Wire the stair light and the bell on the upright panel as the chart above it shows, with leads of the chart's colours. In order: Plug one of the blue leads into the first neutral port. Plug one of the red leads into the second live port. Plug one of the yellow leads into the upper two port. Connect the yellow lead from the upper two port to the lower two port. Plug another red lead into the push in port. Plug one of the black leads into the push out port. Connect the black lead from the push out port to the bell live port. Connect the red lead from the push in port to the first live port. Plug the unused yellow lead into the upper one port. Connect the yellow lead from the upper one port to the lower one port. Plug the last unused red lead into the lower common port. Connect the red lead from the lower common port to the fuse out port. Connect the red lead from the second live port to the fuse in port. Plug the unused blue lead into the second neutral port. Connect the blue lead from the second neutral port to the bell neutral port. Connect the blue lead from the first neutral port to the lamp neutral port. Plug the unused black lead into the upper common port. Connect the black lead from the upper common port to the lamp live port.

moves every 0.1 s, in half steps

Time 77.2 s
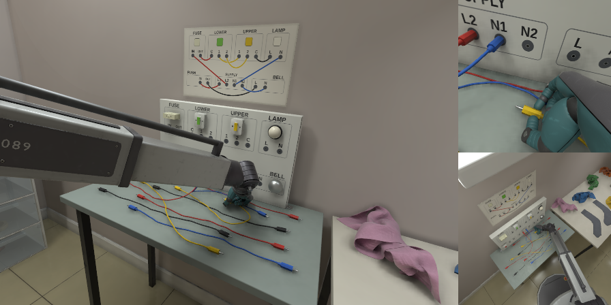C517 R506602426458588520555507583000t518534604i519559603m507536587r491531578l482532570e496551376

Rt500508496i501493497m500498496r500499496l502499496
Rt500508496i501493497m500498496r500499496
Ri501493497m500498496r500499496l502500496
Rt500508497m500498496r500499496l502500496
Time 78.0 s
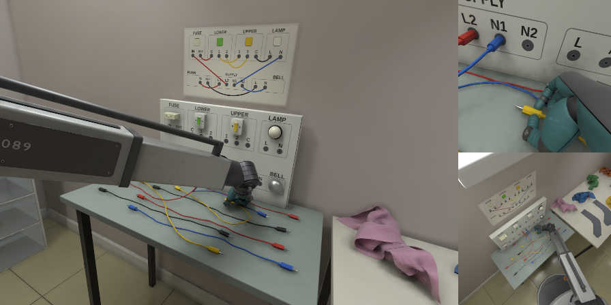C517 R506602426458588520555507583000t518536604i519558603m507533577r492529570l484530560e496551376

R502496501m500499496r500499496l500500498
R502488501i502492496m500499496r500499496l500501498
R502480499500502500500t501505497i501494497m500500496r500500496
R499476496500504500500t501503498i501496498
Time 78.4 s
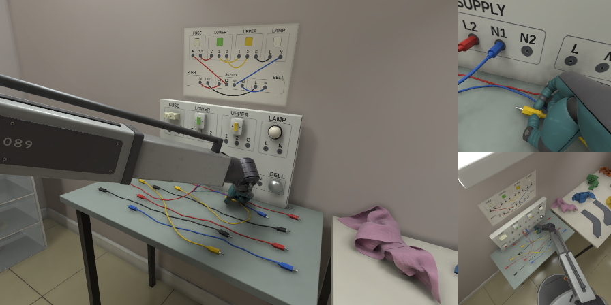C517 R506599426458589521556507583000t518536604i519559604m507532572r492528566l483531557e495549376

R496472495502510499500m500501499r500501498l500500501
R496468493501518498500m500501501l500500502
R493464490501526498500r500501499
R490460486503532497500
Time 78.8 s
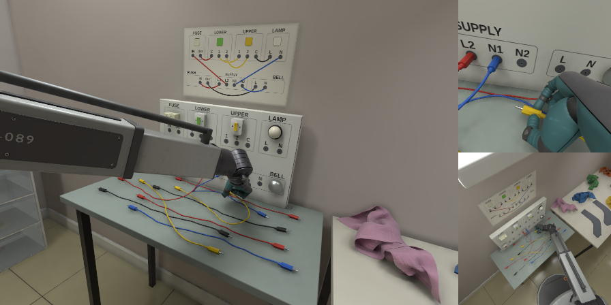C517 R505592425463589528568505573000t518536604i519559604m507533572r492529566l483531558e489543374

R487454485503534497500
R488452487503536497500t500504498m500500501l501500502
R488454489503536495500t500505497i501494497r500501498l501500501
R489456491503534495500t500506497i501493497m500500499r500500497l501500500
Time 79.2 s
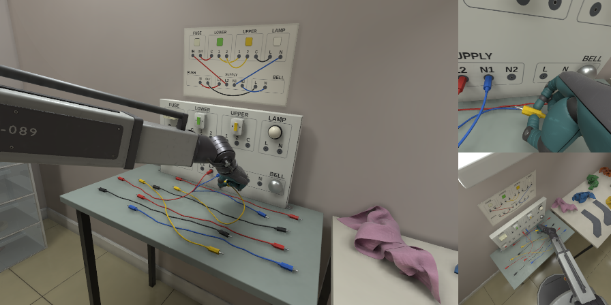C517 R502582422475589539585501552000t518536604i519559604m507533573r492529566l483531558e476535370

R490456495503536497500i501493496m500500498
R491456498503536497500t501507496i501492496m500500497l500500499
R494456500503536497500t501508495i501491495
R494456502503536497500
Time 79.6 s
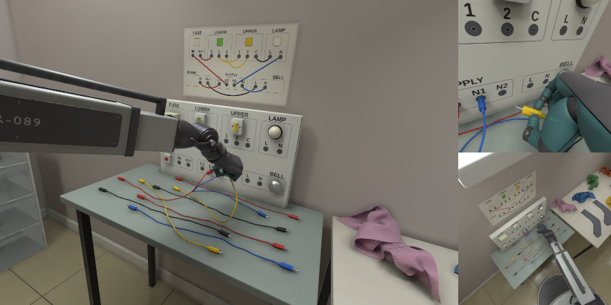C517 R501572422489588546596498527000t518536604i519558604m507533570r492529564l483531557e465527370

R495458505503536497500i502492495
R498460509503536497500t501508496
R499460513503536495500
R500462515503536495500
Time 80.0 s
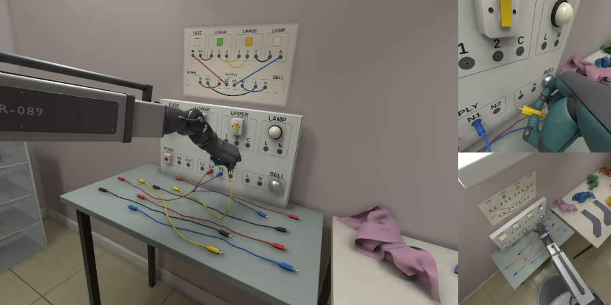C517 R501563424504587549600495501000t518536604i520558604m507533570r492529564l483531557e456521376

R503462518503536497500
R506464521503536497500
R507466525503536497500
R508472529503534497500
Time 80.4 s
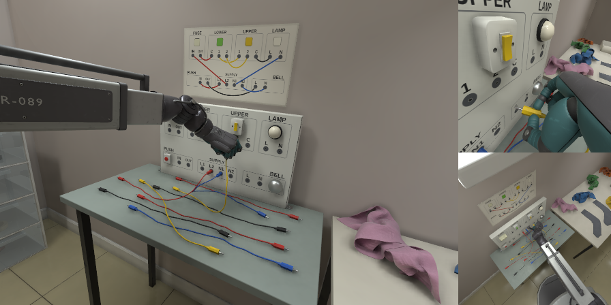C517 R502555428519586548596493474000t517536604i520558604m507533570r492529564l483531557e451515386

R510476528503532497500
R512482526501528498500
R510488522501520498500t501507496i500493497
R509494518501512498500t501505497i500496498
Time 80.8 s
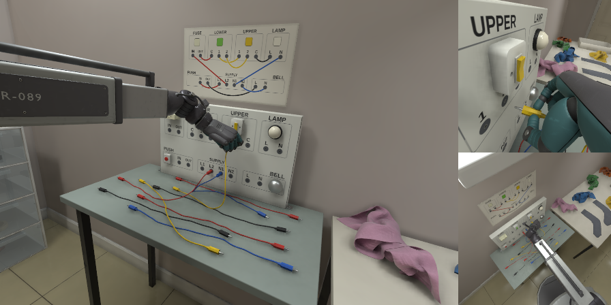C517 R504551434530584545590492456000t517536604i519558604m507533570r492529564l483531557e450513398

R506498515500506500500t501504498m500500501l501500501
R504500507500502500500i501496498m500500502l501500502
Rm500500503r499501500l501500503
hold
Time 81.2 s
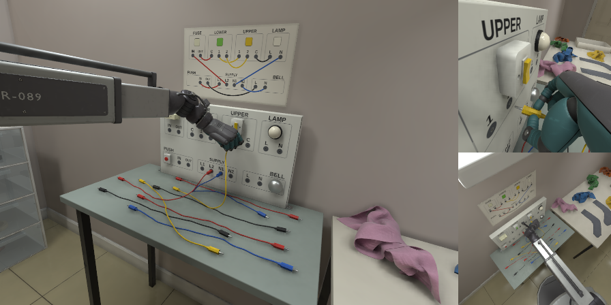C517 R505551435531584544589491455000t518536604i519559604m507533572r492529565l483531558e451513401

hold
R504500501500502500500
R505498505500506500500
R507498509500508500500
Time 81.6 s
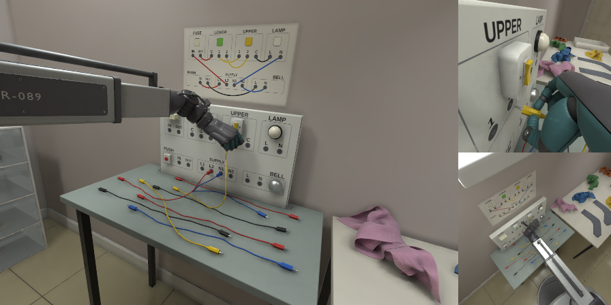C517 R505551436532584544587491452000t518536604i519559604m507533573r492530566l483531558e451513402

R507500510
R507500509
R506500507
R504500505
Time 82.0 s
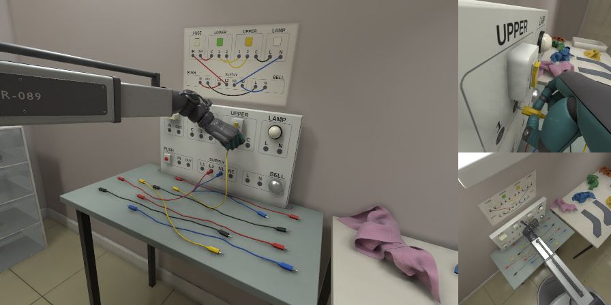C517 R506551438533584543587491451000t518536604i519559604m507533573r492530566l483531558e452513405

R503500503
hold
hold
R502498501t501505497m500500501r500500499l501500502
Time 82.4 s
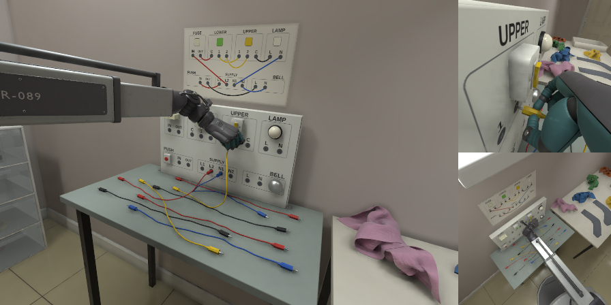C517 R506551438533584543587491451000t518536604i519559604m507533573r492530566l483531558e452513405

R503494503t501508495i501493496l501500501
R505496509t501510494i501491495m500500499r500500498l501500500
R508500512t502511494i502489494m500500498r500500497
Rt503513493i503488493m500500497l501500499
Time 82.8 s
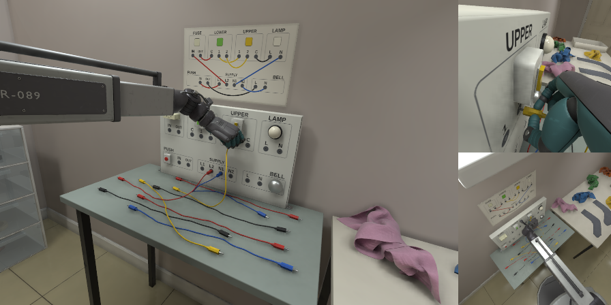C517 R507550439533584543587491451000t517536604i519558604m507533572r492529565l483531558e452512407

Rt503514492i503487492
R503500503t503516490i503486490
Rt503518489i503484489m500500499
hold
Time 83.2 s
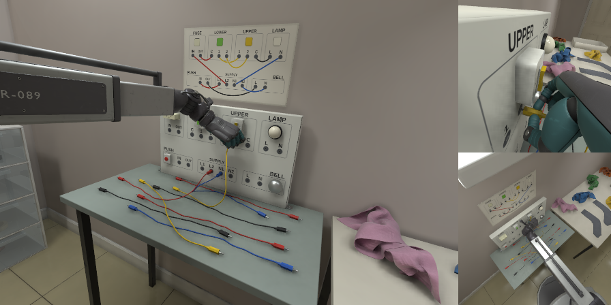C517 R507550439533584543587491451000t517537604i520558603m507533570r492529565l483531557e453512407

R503502503i503485490
Rt502511493i501491494
R504502505t501502499i500499499r500500499l501500500
Rt500499500i500501501r500500501l500500501
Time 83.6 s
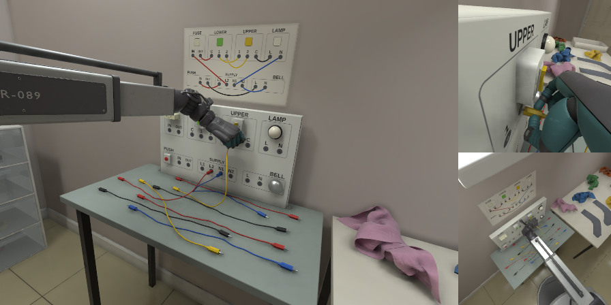C517 R507550440533584543587491451000t516537604i519559603m507533570r492529565l483531557e453512407

Rr499500500l500500501
R502502499t500498500i500501500r499500500l500500501
R501504496t501498500r500500499l501500500
R499504490t501497500i500501500l501500500
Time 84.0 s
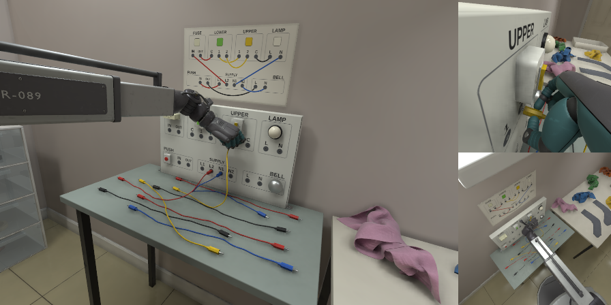C517 R507550439533584543587491451000t517534604i519560604m507533570r492529565l483531558e452512407

R497506482i500501500
R494506479t501504500i500498500m499504517r499502513l499502513
R495506483i500496500
R499504490
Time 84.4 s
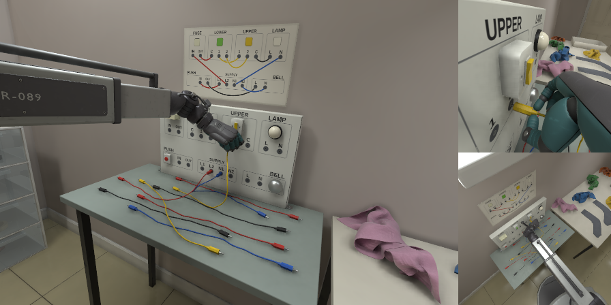C517 R505551436533584543587491451000t518536605i519558604m506536585r492531576l482532568e451513403

Rt500504499i500496499
Ri501495498
Rt500498499i500499499
R502500501t500502497i501495497m500499499r500500498l501500500
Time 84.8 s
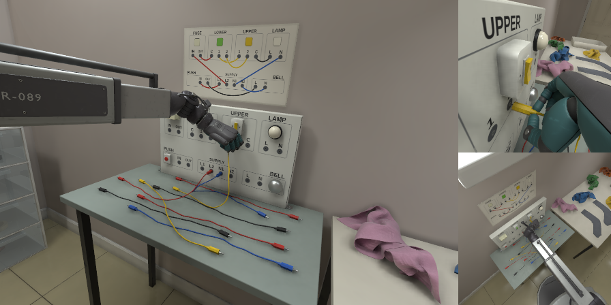C517 R505551435533584543587491451000t518537604i519556603m506536587r491531578l482532570e451513403

Rt501508494i502491494m500498496r500499496l501499497
Rt502513492i503488492l502499496
Rt502513493m500498496r500499496
R504500501m500498496r500499496l502500496
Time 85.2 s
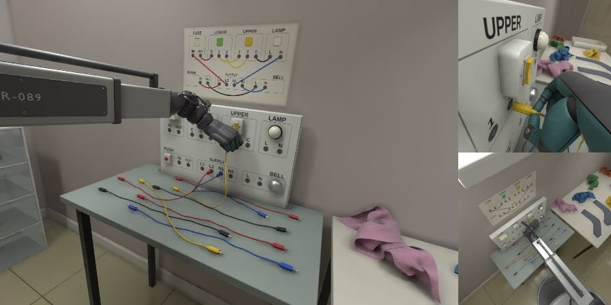C517 R505551436533584543587491451000t517538603i520553602m506534582r492530575l483531566e451513403

R505500505i502490493m500498496r500499496l501499496
R505500509t502513493m500499496r500499496
R506500513m500499496r500499496l501499496
R506500515i502489493m501499496r500499496l501500496
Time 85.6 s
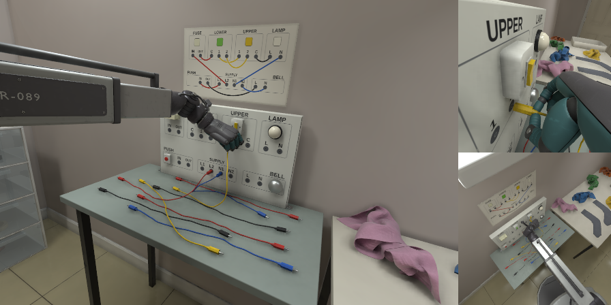C517 R506551436533584543587491451000t516539603i520553602m506533577r492529570l484530561e452513404

R507500517m501499496r500499496
R509502518m500499496r500499496l500500498
R509504518m500500496r500500496l500500498
R507504519
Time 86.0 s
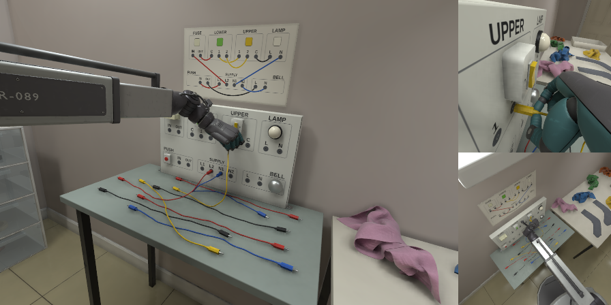C517 R506551437533584544587491451000t515539603i520553602m507532573r492528566l483530557e452513405

hold
Rm500501498r500500497l500501500
hold
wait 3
R499502504t504510495i502491495m500500501r500501500l500500502
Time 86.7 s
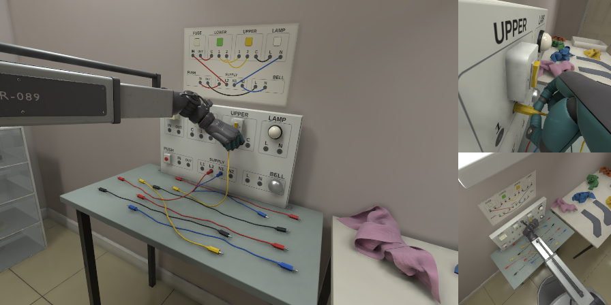C517 R507551437533584544587492451000t515539603i520553602m507533570r492528564l483531556e452513405

R496502495t503502499i500500499m500500506r499501505l501500507
R496500495t502494501i499509502m499502513r499501506l500499509
R496498493t501492502i498511503m499503514r499502511l499501512
R495494489t500490502i498511503
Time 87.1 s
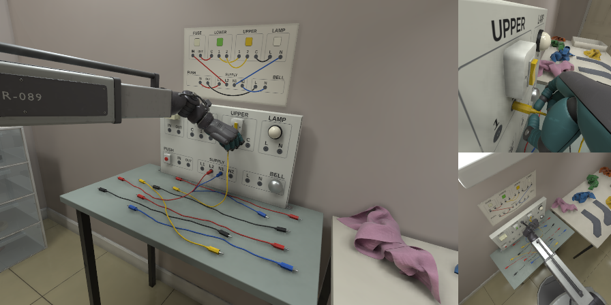C517 R505551437533584543587491451000t517535604i519560604m506534581r492530572l482531564e451513404

R494490485t500499500i499502501r500502506
R491490482500496500500t500499499i500501500m500501502
R486492479499488502500t500499499i500501500l501501502
R479494479499480502500
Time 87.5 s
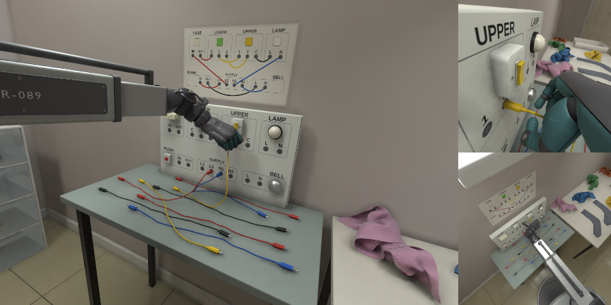C517 R503549433530584544589492455004t517531604i518565605m506536586r492531578l482532570e449511399

R475498478499476502500
R469506478497470505500
R463512481497466505500
R462518484497464505500
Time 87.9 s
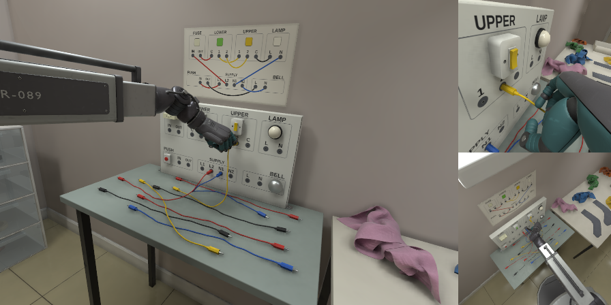C517 R495550429518586548597493476007t517530604i518566605m506536586r492532579l482532571e445511387

R463522486497464505500
R462526490497464505500
R463530494497466505500
R464534498497466505500
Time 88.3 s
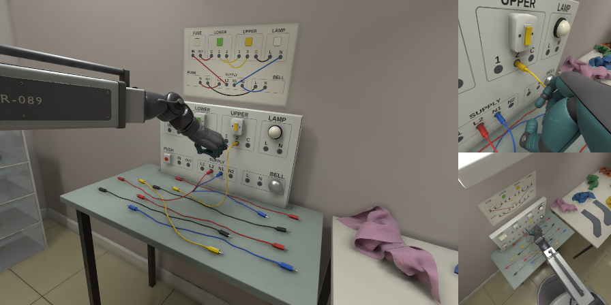C517 R486556426503587549600496502007t517530604i518566605m506536586r492532579l482532571e443514378

R465538500497464505500
R466542504497464505500
R467542507497464505500
R468546511497464505500
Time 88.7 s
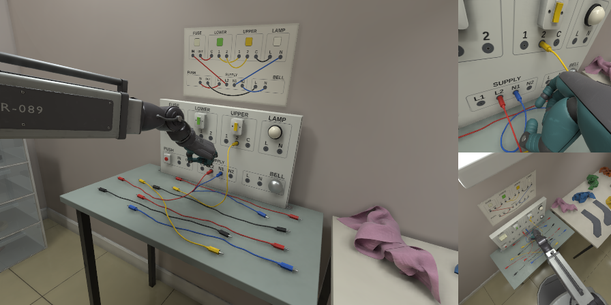C517 R477565427487588545596499529007t517530604i518566605m506536586r492532579l482532571e443520373

R468550513497464505500
R471552515497466505500
R472554518497464505500
R473558520497464505500
